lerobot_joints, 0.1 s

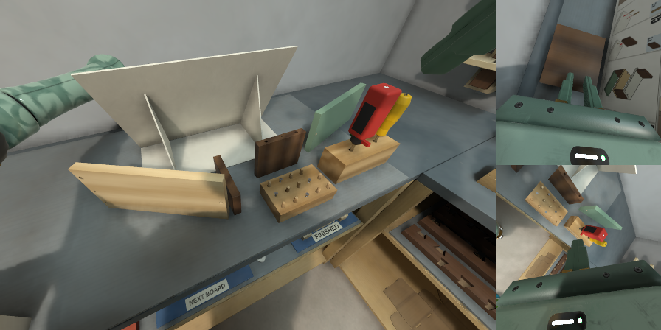R joints 150 40 -71 122 158 -137 47, 437 -153 326, 57 -1 -82, 82 -1 57, 0. L joints 110 40 -94 52 143 -71 -34, 758 276 49, 35 -53 -77, -84 -54 -1, 20. Torso joints 141. Base. Head 5 46. Camera 245 7 371, 70 6 -72, 8 -100 0
{"right_j1.pos": 150.3, "right_j2.pos": 39.9, "right_j3.pos": -71.1, "right_j4.pos": 121.5, "right_j5.pos": 157.9, "right_j6.pos": -136.8, "right_j7.pos": 47.0, "right_grip.pos": 0, "left_j1.pos": 110.5, "left_j2.pos": 39.9, "left_j3.pos": -94.2, "left_j4.pos": 52.4, "left_j5.pos": 143.1, "left_j6.pos": -71.4, "left_j7.pos": -34.2, "left_grip.pos": 18, "t1.pos": 141.2, "forward.pos": 0.0, "left.pos": 0.0, "turn_left.pos": 0.0, "pan.pos": 4.7, "tilt.pos": 45.7}

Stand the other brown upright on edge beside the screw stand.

{"right_j1.pos": 150.2, "right_j2.pos": 39.9, "right_j3.pos": -71.1, "right_j4.pos": 121.5, "right_j5.pos": 157.9, "right_j6.pos": -136.8, "right_j7.pos": 47.0, "right_grip.pos": 0, "left_j1.pos": 109.4, "left_j2.pos": 39.8, "left_j3.pos": -93.9, "left_j4.pos": 52.4, "left_j5.pos": 142.6, "left_j6.pos": -70.5, "left_j7.pos": -34.9, "left_grip.pos": 18, "t1.pos": 141.2, "forward.pos": 0.0, "left.pos": 0.1, "turn_left.pos": 0.0, "pan.pos": 4.6, "tilt.pos": 45.7}
